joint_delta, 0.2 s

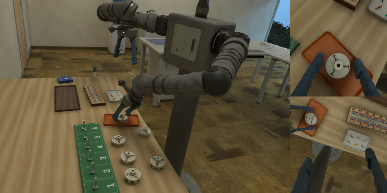R joints 95 50 -77 135 -119 124 -148, 347 -176 280, 0 0 -100, 20 -98 0, 124. L joints 82 30 -111 110 -119 46 -10, 441 -30 39, 6 -50 -86, -99 -12 0, 72. Camera 996 793 637, -58 -69 -44, -79 60 11

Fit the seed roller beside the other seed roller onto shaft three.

L536514516530523528499468
